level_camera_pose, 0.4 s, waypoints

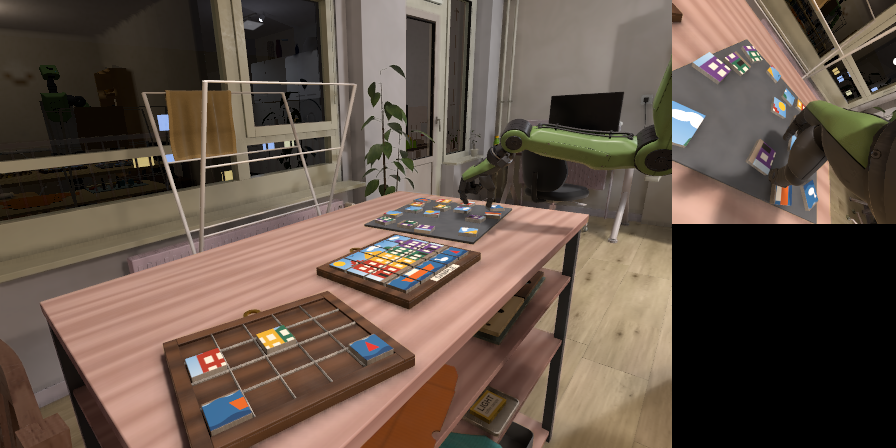R 396 270 1066, 18 96 21, -73 -1 68, 34, tips 14 13 124, 15 80 125, 7 44 74, -10 40 66. Base. Camera 335, -1 29 96, 100 5 0
R599568517518596521427499568034t500500500i500500500m500500500r500500500 B500500500

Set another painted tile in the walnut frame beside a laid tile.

R599578516517597519425500567034t500501500
